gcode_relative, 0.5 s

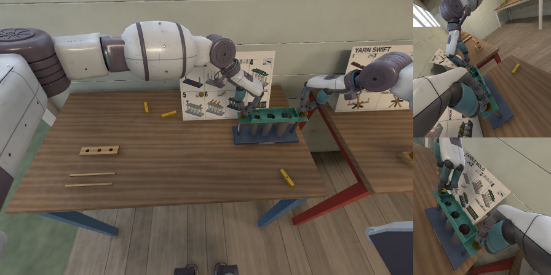R 585 -421 179, 0 -1 -100, 89 45 0, 0, tips 21 59 150, 35 62 154, 7 60 152. L 588 -176 178, 0 1 -100, 7 100 1, 0, tips 21 -54 152, 34 -64 154, 8 -64 154. Base. Head -3 55. Camera 104 -3 694, 57 -3 -82, -5 -100 0

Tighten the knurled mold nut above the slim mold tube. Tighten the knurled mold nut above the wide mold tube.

T1 G91 G1 X0.5 Y0.2 Z-0.2 A-0.3 B0.1 C32.9 S0.0
T2 G91 G1 X-1.0 Y0.0 Z-0.2 A-0.1 B-0.4 C32.8 S0.0
